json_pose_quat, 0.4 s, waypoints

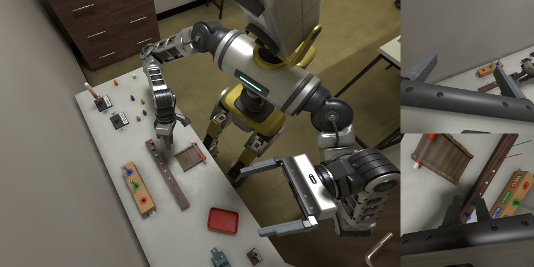R 345 -145 904, 29 31 -90, 77 48 41, 26. L 383 189 1244, 77 -56 -31, -64 -71 -30, 110. Base. Camera 499 133 1634, -34 -27 -90, -67 74 3
{"right": {"position": [0.345, -0.145, 0.904], "rotation": [0.055, 0.462, 0.859, 0.212], "gripper": 0.026}, "left": {"position": [0.383, 0.189, 1.244], "rotation": [0.089, 0.720, -0.369, 0.580], "gripper": 0.110}, "base": [0.000, 0.000, 0.000]}

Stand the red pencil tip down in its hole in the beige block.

{"right": {"position": [0.297, -0.109, 0.887], "rotation": [-0.082, 0.617, 0.739, 0.257]}}
